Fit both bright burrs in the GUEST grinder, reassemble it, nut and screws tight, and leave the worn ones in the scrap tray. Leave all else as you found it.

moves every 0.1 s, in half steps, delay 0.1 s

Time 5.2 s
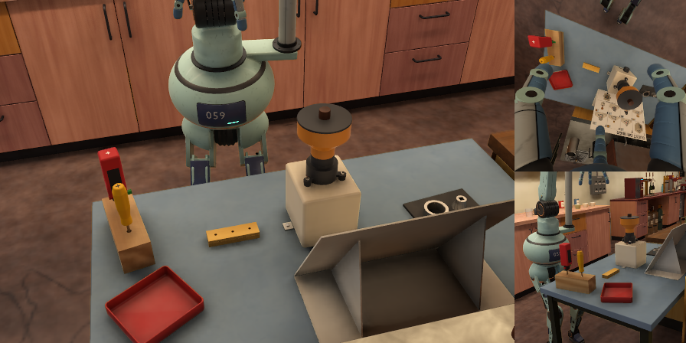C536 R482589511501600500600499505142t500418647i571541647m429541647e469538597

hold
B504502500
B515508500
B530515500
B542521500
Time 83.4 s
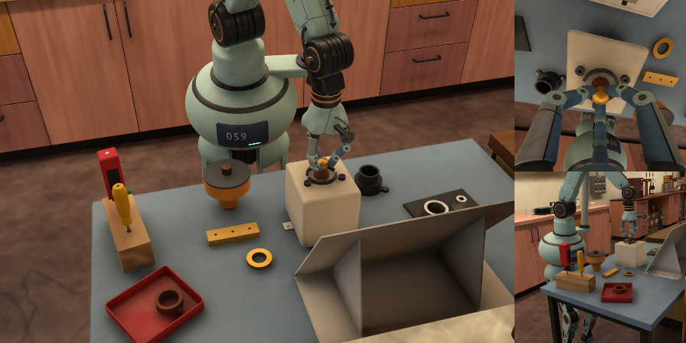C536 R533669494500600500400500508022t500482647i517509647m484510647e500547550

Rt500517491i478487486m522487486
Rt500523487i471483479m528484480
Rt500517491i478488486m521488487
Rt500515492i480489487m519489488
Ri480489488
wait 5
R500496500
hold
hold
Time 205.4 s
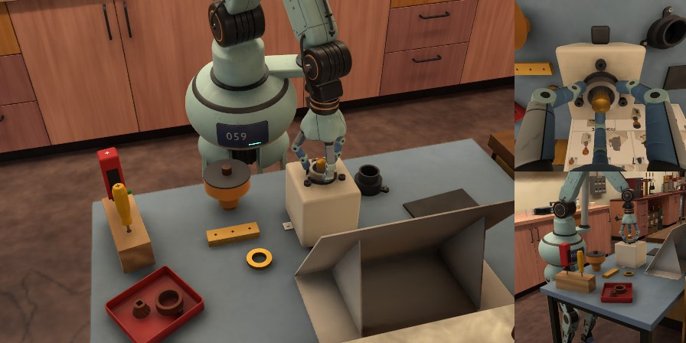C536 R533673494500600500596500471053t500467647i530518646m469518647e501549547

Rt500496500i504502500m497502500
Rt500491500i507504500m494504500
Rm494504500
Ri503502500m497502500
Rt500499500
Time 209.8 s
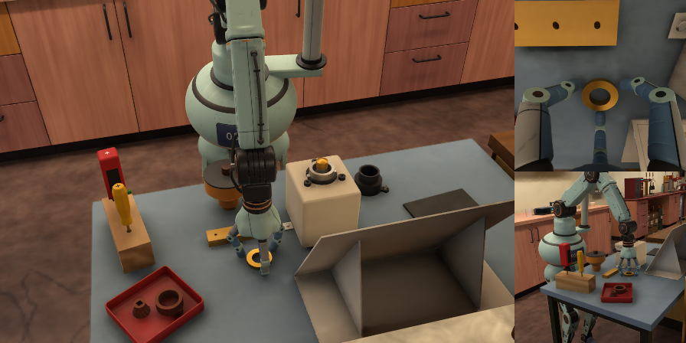C536 R497710462500600500596500471062t500461647i534520646m466519647e491578515

Rt500506500i496498500m505497500
Ri496498500m505497500
Ri496498500m502499500
Rt500500499i496498500m500500499
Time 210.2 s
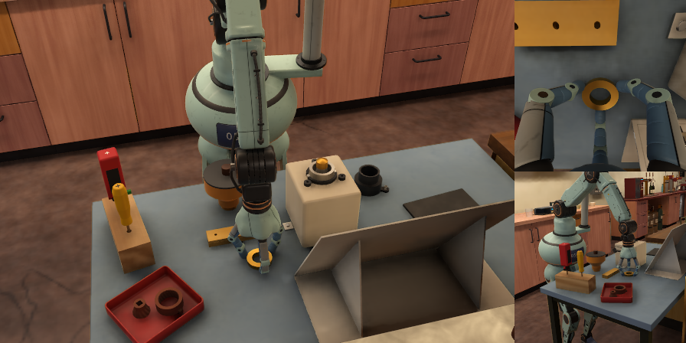C536 R497710462500600500596500471053t500466647i530518646m470518647e491578515

Rt500504498i497498499m505497498
Rt500508498i493496498m510494497
Rt500512497i489494496m514491495
hold
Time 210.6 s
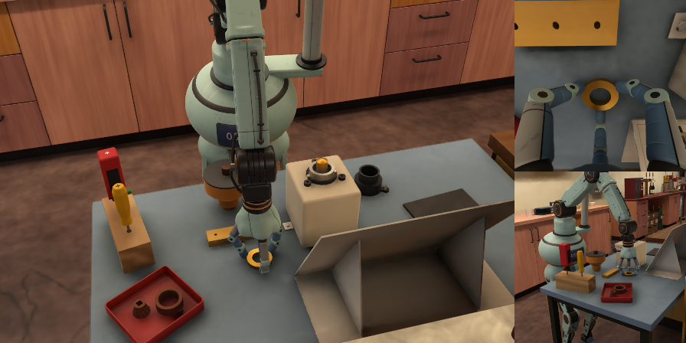C536 R497710462500600500596500471051t500467646i529517646m471517646e491578515

Ri489493496
hold
hold
R500482500
R500460500
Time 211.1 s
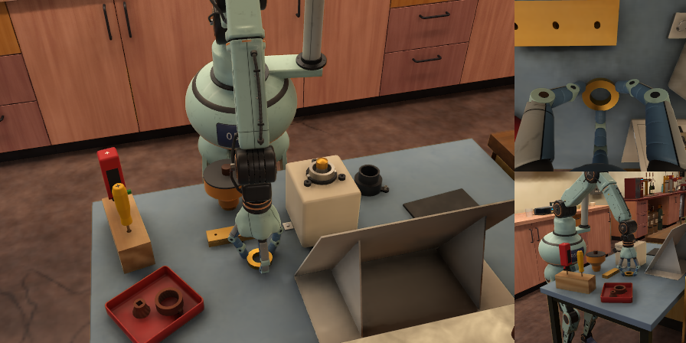C536 R497709462500600500596500471050t500467646i529517646m471517646e490577516

R500432500
R500412503
R505400506
R513396512
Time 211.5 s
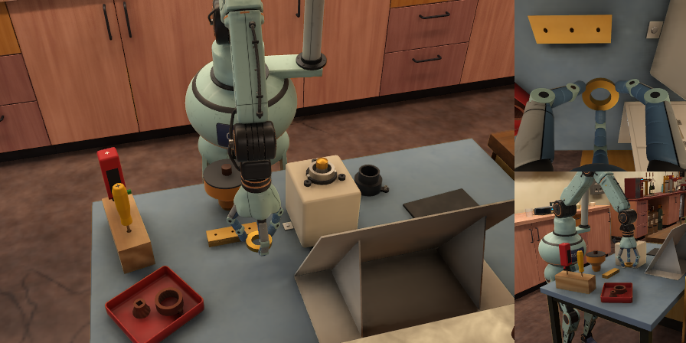C536 R498691462500600500596499471050t500467646i529517646m471517646e490566524

R528402523
R541410535
R555424547
R567436558
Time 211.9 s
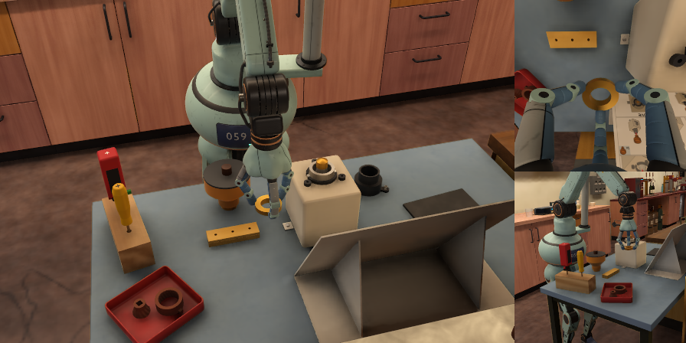C536 R506671470500600499596500471050t500467646i529517646m471517646e492554537

R572450561
R575456564i488495496m512491496
R576462565
R575468564
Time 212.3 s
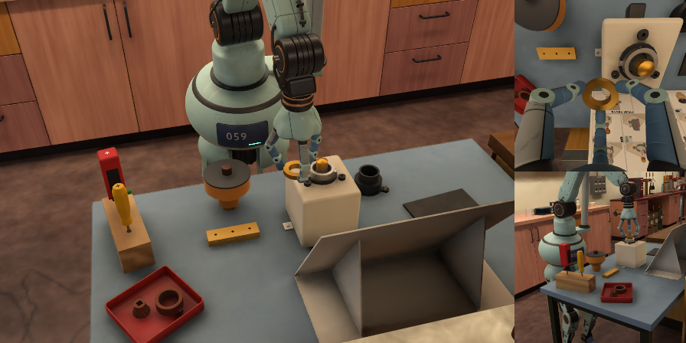C536 R522661484500600499596500471050t500467646i528517646m471517646e496546550

R565486554
R548508542
R528526523i490493497
R510534507
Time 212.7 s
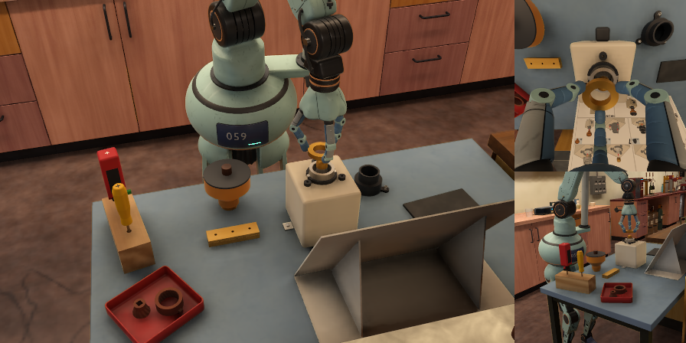C536 R533661494500600500596500471050t500467646i528517646m471517646e498545554

R502534501500500500500
R500530500
R500518500
hold
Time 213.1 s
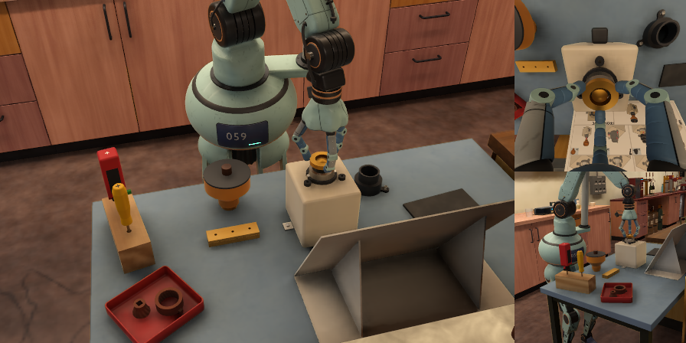C536 R533668494500600500596500471050t500467646i529517646m471517646e500547550

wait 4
R500500500
R498502499
R498506499
R498508499
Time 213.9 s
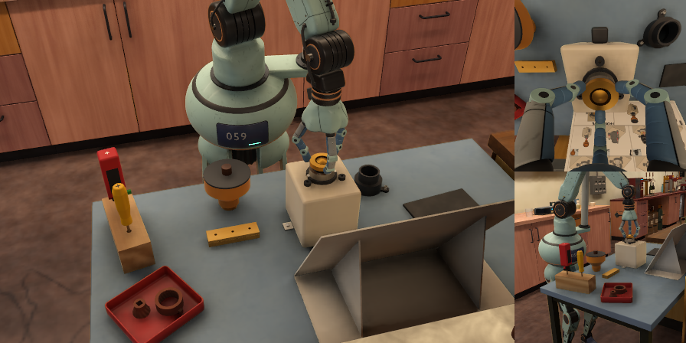C536 R533668494500600500596500471050t500467646i529517646m471517646e500547550

R500510500
R499510502
R500510500
R500510500
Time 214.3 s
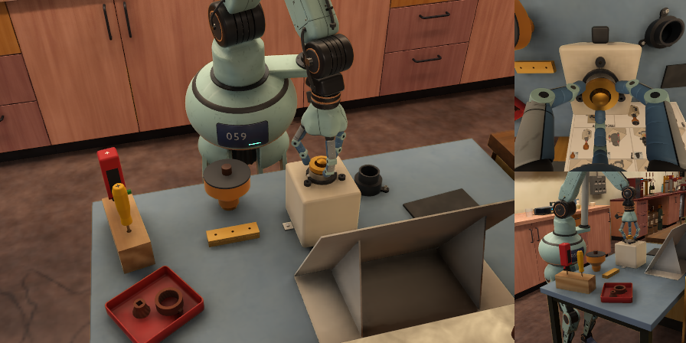C536 R533670494500600500596500471050t500467646i529517646m471517646e501548549

R500508500
R500500500
hold
hold
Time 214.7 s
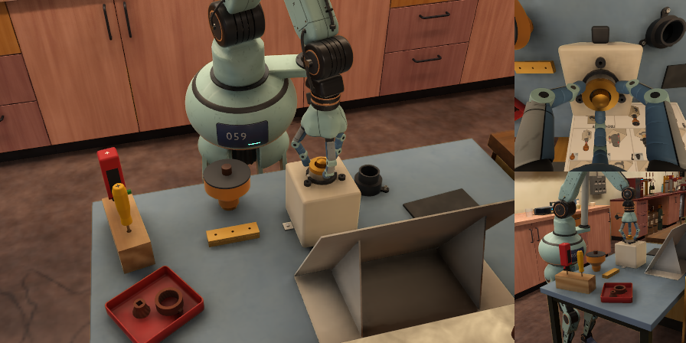C536 R533670494500600500596500471050t500467646i529517646m471517646e501548549

hold
Rm513493496
hold
Rt500508498i491495497m510494497
Rt500503499i497498499m504497499
Rt500499500i501500500m499500500
Rt500497500i502501500m497501500
Rt500495500i504502500m496502500
Rt500492500i506504500m494503500
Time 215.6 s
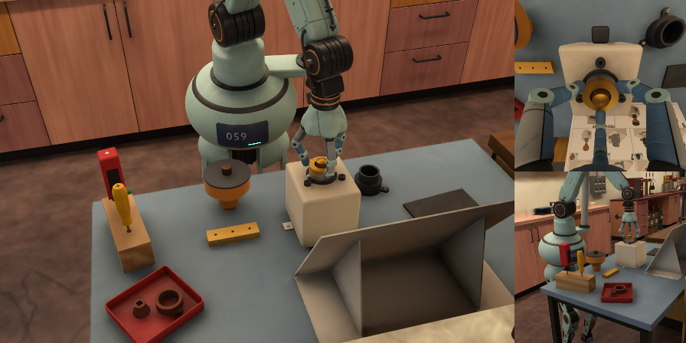C536 R533670494500600500596500471055t500465646i530518646m469518647e501548549

Rt500494500i505503500m496502500
Rt500497500
hold
hold
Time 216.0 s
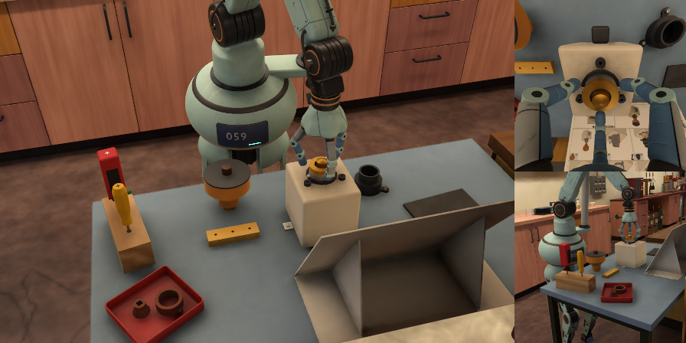C536 R533670494500600500596500471066t500459646i535521646m465520647e501548549

R500482500t500499500m499501500
R502464501
R505454506
R513454512m499500500
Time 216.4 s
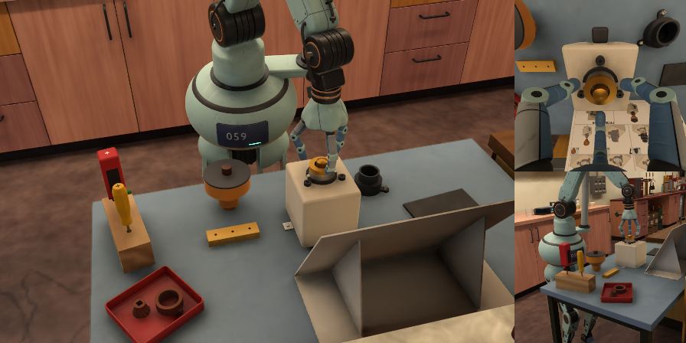C536 R533664494500600499596500471067t500458646i536521646m464521646e499545553

R535476530
R554502549
R565524557
R572534561501498498500
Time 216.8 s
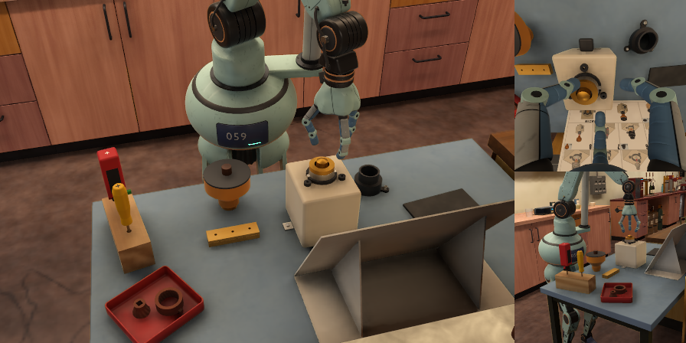C536 R544663504500600499596500471067t500458646i536521646m464521646e502544556

R570540563
R569544562
R565550557
R561558552
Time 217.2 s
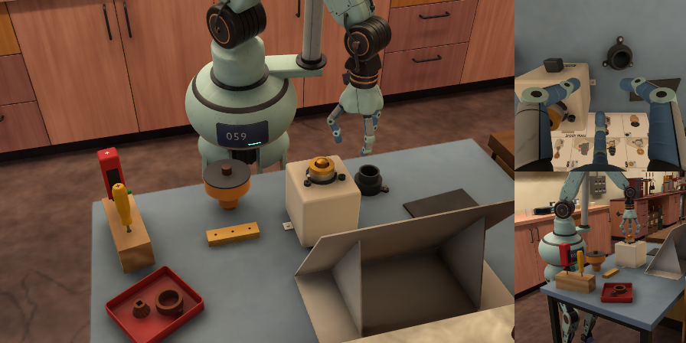C536 R559673517500600500596500471067t500458646i536521646m464521646e511547555

R550570543
R535576533
R517564517
R505546506
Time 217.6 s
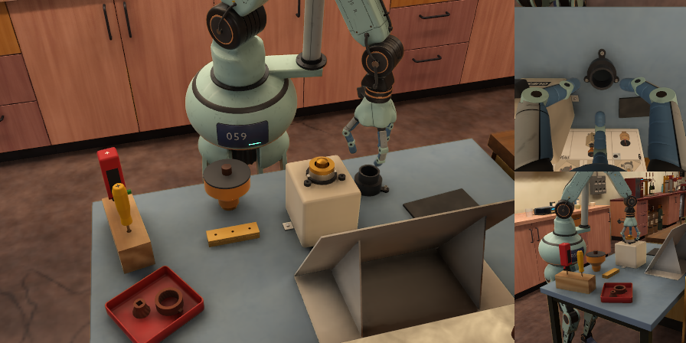C536 R567688525500600500596500471067t500458646i536521646m464521646e523554551

R500524500500498500500
hold
hold
hold
hold
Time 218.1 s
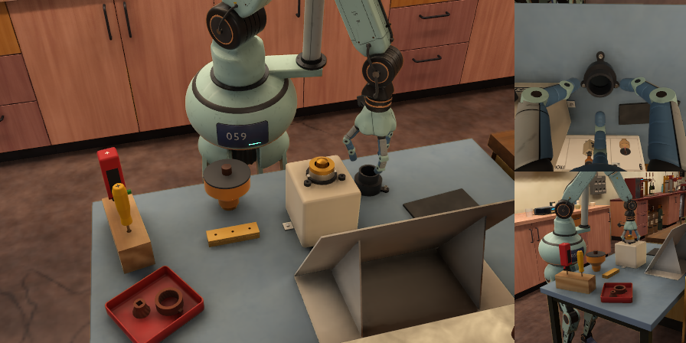C536 R567691525500600500596500472067t500458646i536521646m464521646e524556550

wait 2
R500512500500502500500
R500526500
R500538500500502500500
R500542500500504500500
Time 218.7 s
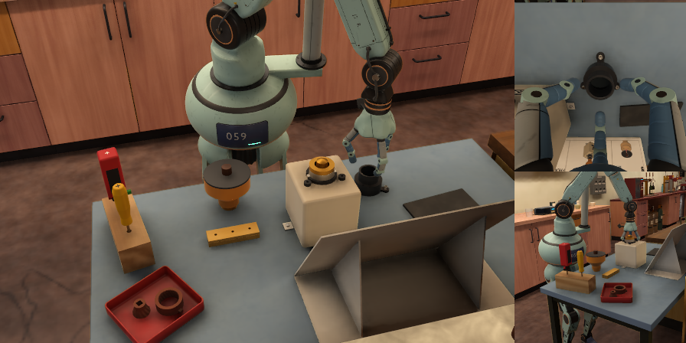C536 R567695525500600500596500471067t500458646i536521646m464521646e527559547

R500534500
R500524500
R500512500
hold
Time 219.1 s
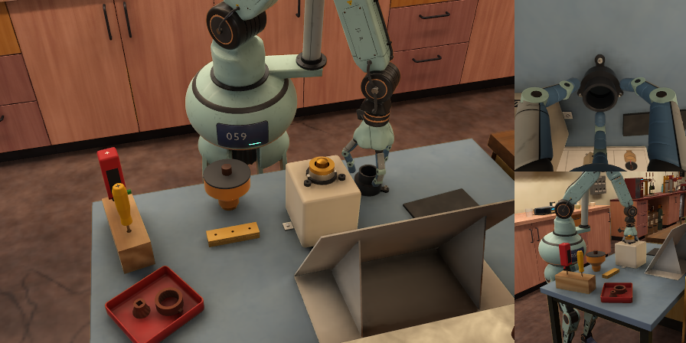C536 R567702525500600500595500470067t500458646i536521646m464521646e530563545

hold
Rt500505500i496498500m504498500
hold
Rm504498500
Rt500505500i497498500m504498500
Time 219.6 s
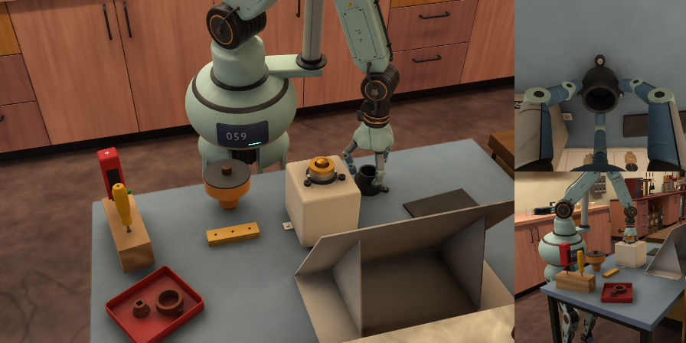C536 R567702525500600500595500470060t500463647i532519646m467519647e530563545

Rt500505500i497498500m504498500
Rt500505500i497498500m504498500
Rt500505500i497498500m504497500
Rt500505500i497498500m504497500
